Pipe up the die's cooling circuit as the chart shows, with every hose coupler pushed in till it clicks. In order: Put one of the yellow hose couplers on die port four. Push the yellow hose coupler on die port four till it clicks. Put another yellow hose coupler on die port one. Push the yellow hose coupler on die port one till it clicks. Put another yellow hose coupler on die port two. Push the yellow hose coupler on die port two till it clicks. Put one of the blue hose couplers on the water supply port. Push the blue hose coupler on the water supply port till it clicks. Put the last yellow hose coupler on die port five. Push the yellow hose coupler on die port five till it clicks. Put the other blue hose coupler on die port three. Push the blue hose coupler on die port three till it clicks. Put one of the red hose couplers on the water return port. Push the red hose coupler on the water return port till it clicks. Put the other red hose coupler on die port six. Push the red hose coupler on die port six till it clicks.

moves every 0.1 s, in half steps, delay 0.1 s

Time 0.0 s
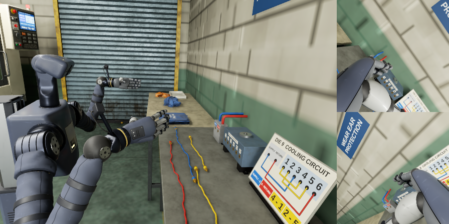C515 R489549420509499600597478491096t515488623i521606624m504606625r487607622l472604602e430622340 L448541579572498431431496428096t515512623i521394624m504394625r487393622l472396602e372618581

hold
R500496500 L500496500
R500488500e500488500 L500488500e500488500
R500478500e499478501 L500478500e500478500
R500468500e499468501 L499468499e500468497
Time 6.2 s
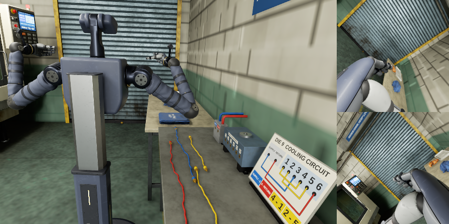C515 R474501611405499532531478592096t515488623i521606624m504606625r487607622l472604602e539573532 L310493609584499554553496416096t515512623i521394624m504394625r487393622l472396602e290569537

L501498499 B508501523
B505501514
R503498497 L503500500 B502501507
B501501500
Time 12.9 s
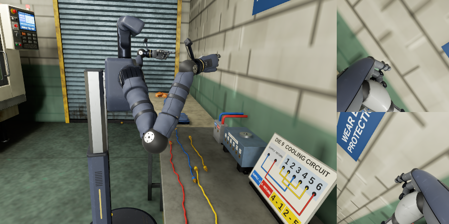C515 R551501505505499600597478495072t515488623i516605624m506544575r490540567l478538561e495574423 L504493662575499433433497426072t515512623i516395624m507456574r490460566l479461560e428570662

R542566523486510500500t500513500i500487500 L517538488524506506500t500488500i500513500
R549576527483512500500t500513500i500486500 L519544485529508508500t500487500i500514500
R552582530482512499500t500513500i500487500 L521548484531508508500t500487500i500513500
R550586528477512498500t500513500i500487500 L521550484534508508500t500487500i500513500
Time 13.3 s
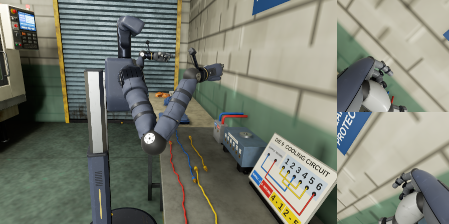C515 R560515509512509599597477491043t515506624i516586625m507544574r490540566l479539560e493576424 L508501659571514431430507429044t515494624i516414625m507456574r490460566l479461560e428572661

R547588526474514498500t500511500i500489500 L522552485533508509500t500489500i500511500
R546590524472514498500t500509500i500495500 L521550484533508509500t500491500i500505500
R543590524470514497500t500501500i500497500 L522550482534508508500t500503500
R540592522467512497500t500502500i499499500 L522550482534508508500t501493498i501511498m500500499r500500499l500500499
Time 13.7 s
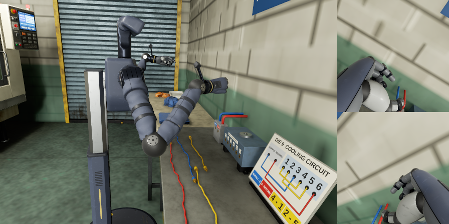C515 R571535515521526594595474486023t515520624i516572625m507544574r490540566l479539560e494580428 L512513656566535433425519437023t515480624i516428625m507456574r490460566l479461560e427574659

R533592520466512498500t500503499i500495499r500500499l500500499 L522550482533508509500t500498500i499502500m499500500r501500500
R529592519465512500500t501515497i502484497m500500497r500500498l500500498 L521550481533508509500t501487498i501510498m500500499r500500499
R525590518463510498500t500505499i500495499m500500499r500500499l500500499 L521550481533508509500t502475493i503521493m500500497r500500497l500500498
R520588516463508498500t500497501i499504501m500500501r500500501l500500501 L521550484534508508500t499501501i499496501m500500501r500500501l500500501
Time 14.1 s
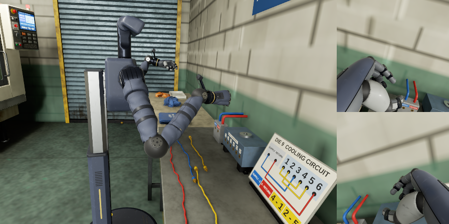C515 R578553519528545584594469485019t515523624i515569625m507544574r490540566l479539560e496584433 L516523653560552439421528446017t516477624i516433625m506456574r490460566l479461559e426574659

R516586515465506500500l500500501 L522550482534508508500t499509502m500500501r500500501l500500501
R512584514463506501500i499506501 L521552481533508509500
R509580511462506502500 L522552480533508509500
R506576508462504502500 L522552480531508508500
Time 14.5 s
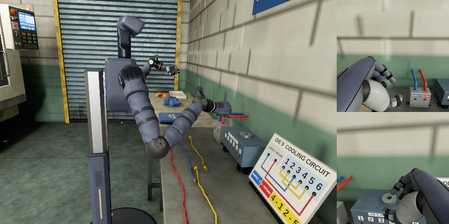C515 R583575522533568565593465490019t515523624i515570625m507544575r490540566l478539560e497587438 L521536649552571453415536461017t515475624i515431626m506456574r490460566l478461560e424574659

R502574507463502501500 L521552481533508506500
R499572504465502502500 L521552481534508508500
R496568502463504504500e512504517 L521552481533508509500
R493562502463504504500 L522552480533508509500
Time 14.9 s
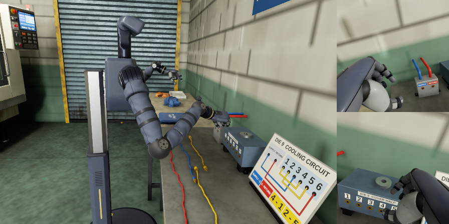C515 R584592522533584543594465497020t515522625i515570625m507544575r490540566l478539560e498589442 L525548645545584469411539476020t515477624i515429626m506456574r490460566l478461560e423572660

R492562500463502504500 L522552480534508508500
R489560497462502505500 L522552480533508506500
R487554496462502505500 L521554478533508506500
R484548493463502507500 L521554478533508509500
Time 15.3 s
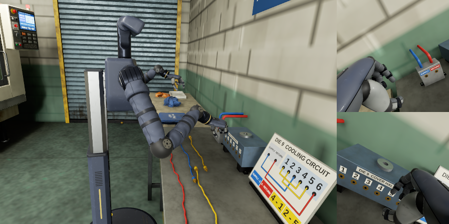C515 R582606521530594518595468504020t515522625i515570625m507544575r490540566l478539560e501591446 L530560642539591488408538491020t515477624i515429626m506456574r490460566l478461560e423569662

R483548492463502507500 L521554481533508509500
R483544492463502507500 L522552480534510508500
R480542489463502507500 L521554478533510506500
R477536489463504507500 L521554478531508508500
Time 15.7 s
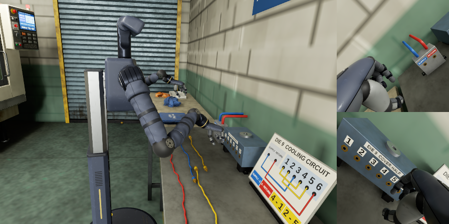C515 R578616519526596491596475511020t515522625i515570625m507544575r490540566l478539560e502592451 L534572638533594509406533506020t515477624i515429626m506456574r490460566l478461560e428568663

R476530488463504507500 L521556478533508509500
R474526487465504508500e513502521 L522554480534508508500
R473526485465504508500e512502522 L522556480533508506500
R470522485463506509500e509504525 L521556478531508508500
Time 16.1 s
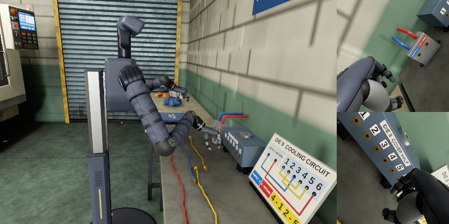C515 R574622516521593469597482514020t515522625i515570625m507544575r490540566l478539560e504593456 L538582635529592528405525518020t515477624i515429626m506456574r490460566l478461560e435573661

R467516485463508509500 L519556480533508509500
R466510487465508508500 L519556483534508508500
R466510487466506507500 L519554483531508508500
R470518488471506508500 L518548481527508506500
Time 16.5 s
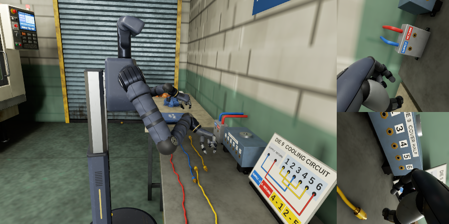C515 R566626511512580442599493512020t515522625i515570625m507544575r490540566l478539560e506594461 L543595631526582550405512529020t515477624i515429626m506456574r490460566l478461560e442579655

R474530489476506508500 L514540483523506505500
R484538493483504503500 L511534486520506505500
R491542497 L508528491516504504500
R497532500 L506518494510502501500
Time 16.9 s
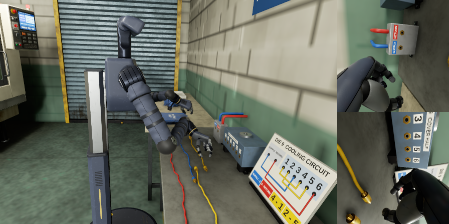C515 R560631508507569428600500509020t515522625i515570625m507544575r490540566l478539560e505596465 L546604628526573563407502535020t515477624i515429626m506456574r490460566l478461560e446584651

L503508497
R500504500
hold
R500500500
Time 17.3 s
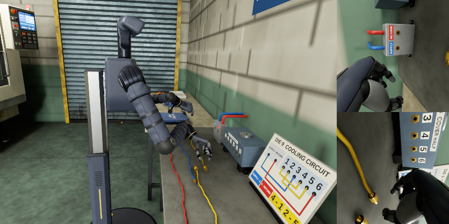C515 R560635508507569428600500509020t515522625i515570625m507544575r490540566l478539560e504597466 L547607627526570566407500536020t515477624i515429626m506456574r490460566l478461560e447585649

R501506499
R503518494501500501500
R505528491
R507534490503498500500
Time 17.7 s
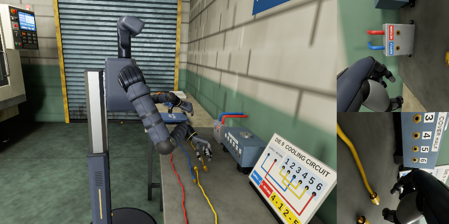C515 R560637508507569428600500509020t515522625i515570625m507544575r490540566l478539560e504597466 L547607627526570566407500536020t515477624i515429626m506456574r490460566l478461560e447585649

R504534490
R501530490
R500520494e501498496
R500510497
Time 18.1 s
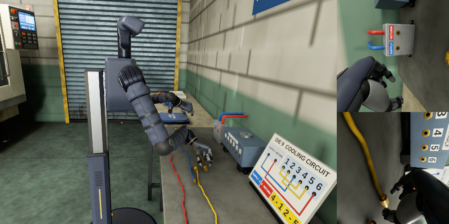C515 R561644506507570429600500510020t515522625i515570625m507544575r490540566l478539560e502598465 L547607627526570566407500536020t515477624i515429626m506456574r490460566l478461560e447585649

hold
hold
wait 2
R500502500
R500506500
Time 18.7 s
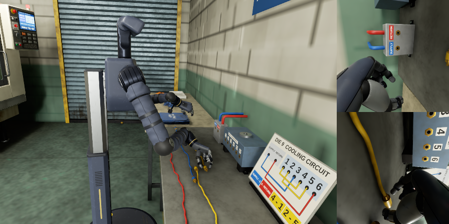C515 R561645505507570429600500510020t515522625i515570625m507544575r490540566l478539560e502597464 L547607627526570566407500536020t515477624i515429626m506456574r490460566l478461560e447585649

R500506500
R500506500
R500506500
R500506500
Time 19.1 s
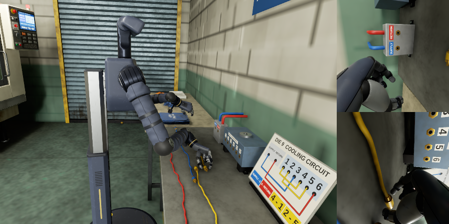C515 R561647505507570429600500510020t515522625i515570625m507544575r490540566l478539560e502597464 L547607627526570566407500536020t515477624i515429626m506456574r490460566l478461560e447585649

R500506500
R499506499
R499508499
R500500500
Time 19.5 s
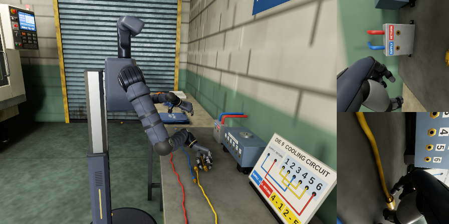C515 R561648506507570429600500510020t514523624i515571625m507544575r490540566l478539560e502598465 L547606628526570566407500536020t515477624i515429626m506456574r490460566l478461560e447585649

Rt502500500
Ri501500500
Rt502501500
R500500497
hold
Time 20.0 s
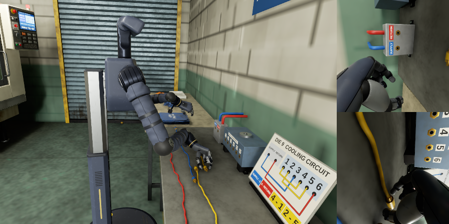C515 R561647506507570429600500510020t515522624i515571625m507544575r490540566l478539560e502598465 L547607627526570566407500536020t515477624i515429626m506456574r490460566l478461560e447585649

R500500497t501504500i500497500
R500496497t501512498i501490498m500500497r500501498l501501498
R500494497t501514497i501487497r500500497
Rt501514496i502487496m500500497r500500497l501500497
Rt501513496i501488496m500500497r500500497l501500497
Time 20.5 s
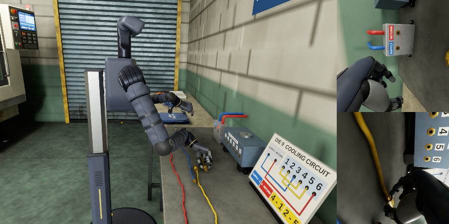C515 R561647505507570429600500510006t516532623i516562624m507544572r490540565l479540558e502598464 L547607627526570566407500536020t515477624i515429626m506456574r490460566l478461560e447585649

Rt500507499i500493499m500500497r500500497
Rm500500497r500500497l500500498
Rt500508498i501492498m500500497r500500497l500500498
Rt501510497i502490497m500500497l500500498
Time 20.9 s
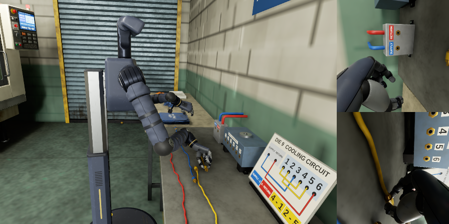C515 R561647505507570429600500510004t516533623i516561624m507544569r490540562l479540555e502598464 L547607627526570566407500536020t515477624i515429626m506456574r490460566l478461560e447585649

Rm500500497r500501497l500501498
hold
R499490499501496501500m500500497l500501498 L501500499
R499472499501490501500 L501500496500498500500
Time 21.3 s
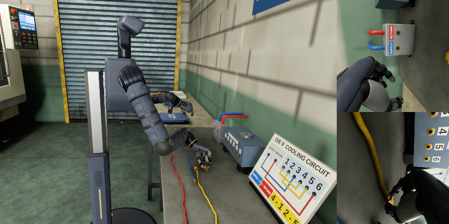C515 R561646505507570429599500510004t516533623i516561624m507544565r490541558l479540553e502598464 L547607627526570566407500536020t515477624i515429626m506456574r490460566l478461560e447585649

R501460501500480500500t500510497m500501498r500501499l500501499 L501500493500496500500
R506460506500472500500 L501500490500496500500
R510468510501468499500 L504500490500496500500
R513476512503466500500r499501499 L504500490500494500500
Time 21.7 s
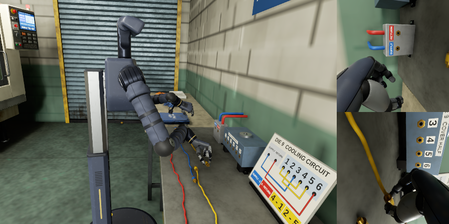C515 R562639506518570431597500526004t515534623i516561624m507545563r490541557l478541551e503595458 L547607626524570567406500534020t515477624i515429626m506456574r490460566l478461560e448586648

R516480515501466501500 L504500490500494500500
R516482515501464501500 L503502489500494500500
R516484515501464501500 L504502487500494500500
R516484515501464501500e516470466 L504500487500494500500
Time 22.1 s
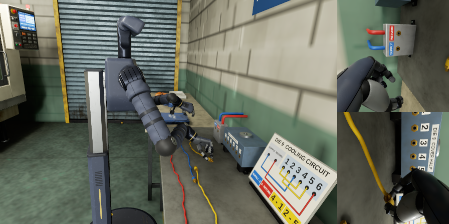C515 R566635509535571439587500550004t515534623i516561624m507545563r490542556l478542551e505591451 L548607624521570568405500530020t515477624i515429626m506456574r490460566l478461560e451588645

R517486517503464500500e518470467 L504500487501494499500
R519490518503464500500t501511497i501489497r500501499e513470469 L504502487501494499500
R519492518501464501500 L504502487500494500500
R520492516501464501500 L504500487500494500500
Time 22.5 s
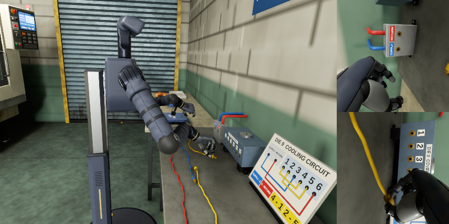C515 R571632514549572451570500571004t515534623i516561624m507545563r490543556l478542551e508585444 L549607621519570569403501526020t515477624i515429626m506456574r490460566l478461560e454590641

R520494516501464501500t501514496i502485495 L504500487501494501500
R520492516503464500500t502517494i503483493 L504500487500494500500
R522494515501464501500t502519493i504480492 L505500489500494500500
R522494515501464501500t502522491i504478490 L504502490500494500500
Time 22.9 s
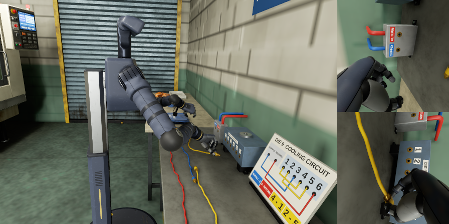C515 R576631518560572466549500587004t516534624i516560624m507545563r490543556l478542551e510579439 L549607618515570570402501521020t515477624i515429626m506456574r490460566l478461560e457592637

R522494518501464501500t502525489i504475489 L504502490500494500500
R522494518501464501500 L503502489500496500500
R523494516501464501500t502525489i505474488 L501500490500496500500
R523492516501464501500 L503500491500496500500
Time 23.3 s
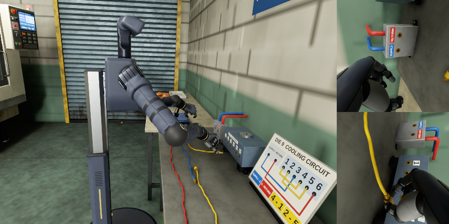C515 R581630522566573483524500597003t516535623i518561625m507545563r490543556l478542551e514572436 L550608616513570570402500517020t515477624i515429626m506456574r490460566l478461560e459593634

R522492515501466501500 L503500491500496500500
R523494514501470501500 L503500494500496500500
R529494513501474501500 L503500494500496500500
R539494512500480500500 L501500493500496500500
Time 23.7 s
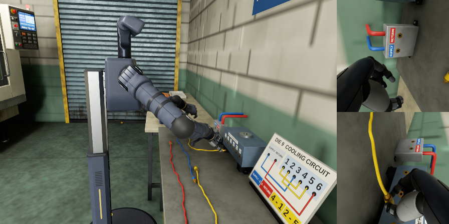C515 R586629526568573500501500600003t516535623i516561624m507545563r490543556l478542551e520564435 L550608615511570571401500514020t515477624i515429626m506456574r490460566l478461560e461594632

R541494509 L501500493
R534496505500496500500t501521492i504476490 L501500496501498499500
R523496502t501513495i503484494m500500499l500501499 L500500497
Rt500509497i501488496 L500500497500498500500
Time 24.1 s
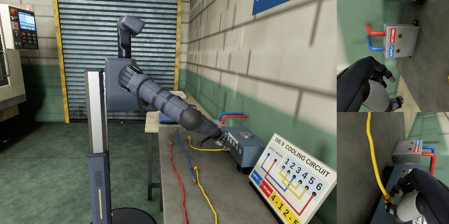C515 R594628527568573504494500600003t516535623i519561625m507545563r490543556l478542551e528557439 L551608613510570571401501512020t515477624i515429626m506456574r490460566l478461560e462595630

R500500500
Rt501510497i500488496
Rm500500501
hold
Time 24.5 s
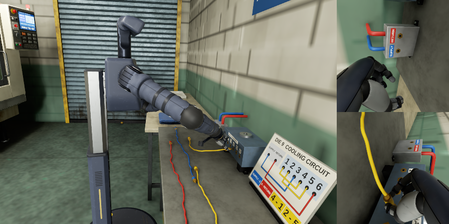C515 R594628527568573505494500600004t515534623i516560625m507545562r490543555l478543550e529556440 L551608613509570571401501512020t515477624i515429626m506456574r490460566l478461560e462595630

hold
hold
hold
hold
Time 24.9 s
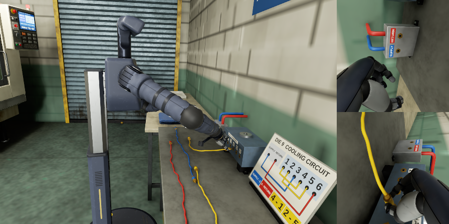C515 R594628527568573505494500600004t516534624i516560625m507545563r490543555l478543550e528556440 L551608613509570571401501512020t515477624i515429626m506456574r490460566l478461560e462595630

hold
hold
hold
hold
hold
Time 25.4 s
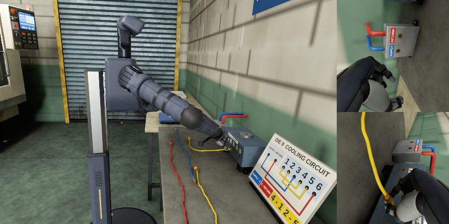C515 R594628527568573505494500600004t516534624i516560625m507545563r490543555l478543550e528556440 L551608613509570571401501512020t515477624i515429626m506456574r490460566l478461560e462595630

hold
hold
hold
R501500501
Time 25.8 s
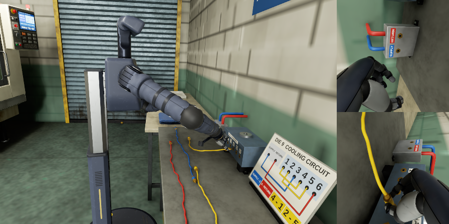C515 R594628527568573505494500600004t516534624i516560625m507545563r490543555l478543550e528556440 L551608613509570571401501512020t515477624i515429626m506456574r490460566l478461560e462595630

R504500504
R507502507
R507504507
R506502506
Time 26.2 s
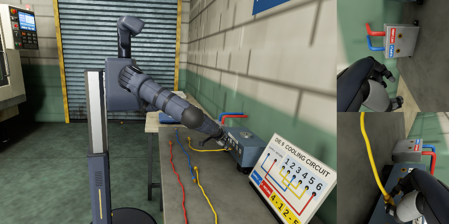C515 R596628528568573505494500600004t516534624i516560625m507545563r490543555l478543550e529556441 L551608613509570571401501512020t515477624i515429626m506456574r490460566l478461560e462595630

R503500503
R503500500
R503500500
R504500501
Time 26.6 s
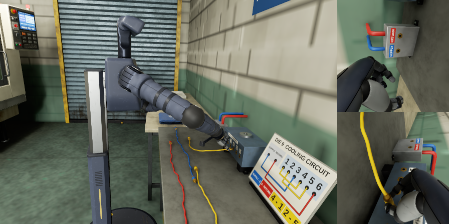C515 R596628529568573505494500600004t516534624i516560625m507545563r490543555l478543550e530556442 L551608613509570571401501512020t515477624i515429626m506456574r490460566l478461560e462595630

R504500501
R506498500
R507496498
R507496498
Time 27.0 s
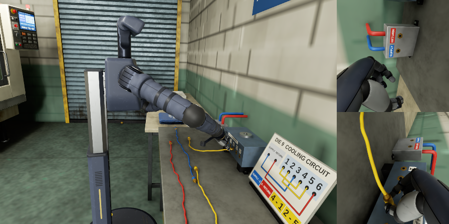C515 R598628529568573505494500600004t516533624i516560625m507545563r490543555l478543550e531555443 L551608613509570571401501512020t515477624i515429626m506456574r490460566l478461560e462595630

R506496497t499511497
R504498498
R506498500
R506500500t500513496i502487495l501499500
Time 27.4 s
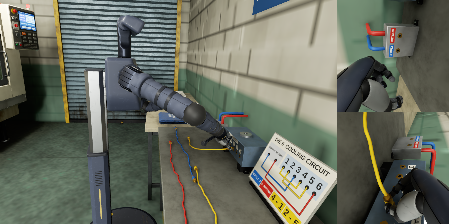C515 R599628529568573505494500600004t515533624i516560625m507545563r490543555l478543550e531554443 L551608613509570571401501512020t515477624i515429626m506456574r490460566l478461560e462595630

R507500501t501511497i502489496
Rt501514496i503486495
Rt501518494i503484494
Rt501521492i503481492
Rt501523491i503479491
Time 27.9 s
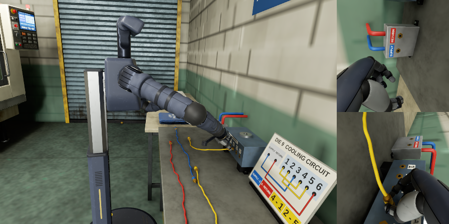C515 R599627529568573505494500600004t516533624i517559624m507545563r490543555l478542550e532553444 L551608613509570571401501512020t515477624i515429626m506456574r490460566l478461560e462595630

Rt501520493i503482493
R506500500t500507498i501493498 L501508499
R507502501t500499500i499501500 L500516494500498500500
Rt500497500i499502500 L498522493499496501500
